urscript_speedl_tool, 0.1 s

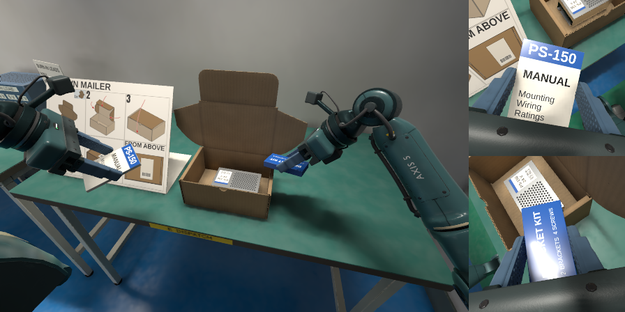R 128 311 390, -56 78 27, 57 12 82, 49. L -250 259 325, 45 79 41, 56 11 -82, 73. Base. Head 20 37. Camera 451, 0 60 80, 100 0 0

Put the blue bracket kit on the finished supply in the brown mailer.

speedl(in_tool([0.173, -0.046, 0.157, 0.30, 0.15, -0.52]), a=5) # right
rq_move(165) # right
speedl(in_tool([0.000, 0.000, 0.000, 0.00, 0.00, 0.00]), a=5) # left
rq_move(109) # left
set_base([0.000, 0.000, 0.00])
set_head([0.00, 0.00])
